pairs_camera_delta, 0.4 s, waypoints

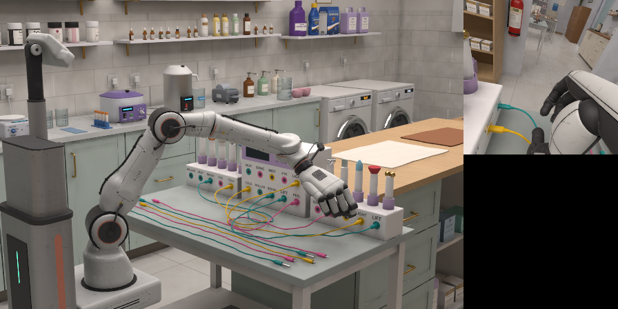R 360 202 2092, 38 88 28, 48 7 -87, 13, tips 25 42 155, 25 92 156, 9 62 105, -14 57 94, -30 55 84. Base. Camera 746, 0 -98 -22

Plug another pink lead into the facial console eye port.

position x=-30 y=+11 z=-31 rotation rx=-0.8 ry=+25.1 rz=+4.8 grip=-1 thumb thumb_x=+0 thumb_y=+0 thumb_z=+1 index index_x=+0 index_y=+0 index_z=+0 middle middle_x=+0 middle_y=+0 middle_z=+0 ring ring_x=+0 ring_y=+0 ring_z=+0 little little_x=+0 little_y=+0 little_z=-1 | base forward=+0 left=+0 turn_left=+0.0
